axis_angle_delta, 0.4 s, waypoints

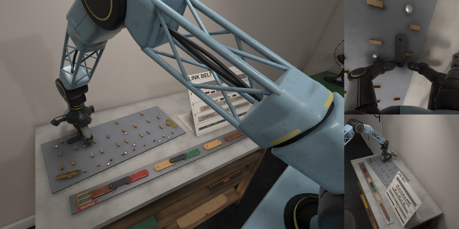R 893 145 19, 17 1 -98, 98 1 17, 28, tips 0 -27 158, 30 124 157, 0 25 160, -30 125 157. Camera 161 298 633, 57 -57 -59, -67 -74 6

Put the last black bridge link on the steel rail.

position: 0.0 0.0 -0.3; rotation: -0.59 0.37 -0.72 0.8; gripper: 2.9; thumb: 0.0 0.2 0.0; index: 0.0 0.0 0.0; middle: 0.0 -0.2 0.0; ring: 0.0 -0.1 0.1
